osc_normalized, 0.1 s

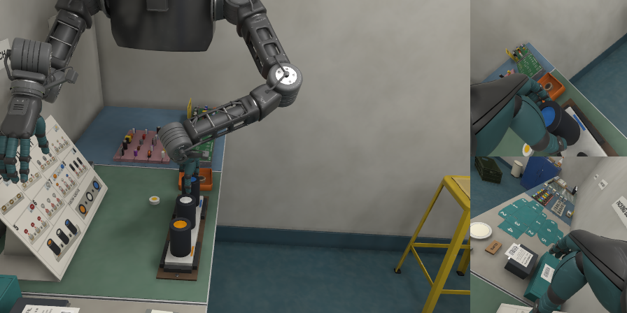R 679 -162 1163, 0 0 -100, 100 0 0, 96, tips 15 -12 123, 21 106 124, 4 106 125, -13 107 122. L 355 130 927, 0 0 -100, 99 -12 0, 62, tips 19 -7 124, 24 -85 126, 4 -84 126, -10 -43 57. Base. Camera 1442 264 1626, -88 0 -48, -3 100 5

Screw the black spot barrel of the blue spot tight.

[0.000, 0.000, 0.000, 0.000, 0.000, 0.000, -1.00, 0.000, 0.000, 0.000, 0.000, 0.000, 0.000, 0.000, 0.000, 0.000, 0.000, 0.000, 0.000, -0.002, -0.002, 0.010, 0.003, 0.000, -0.008, -0.58, -0.005, -0.008, 0.001, 0.000, 0.009, 0.000, 0.000, 0.009, 0.003, 0.000, 0.003, 0.007, 0.000, 0.000, 0.000]
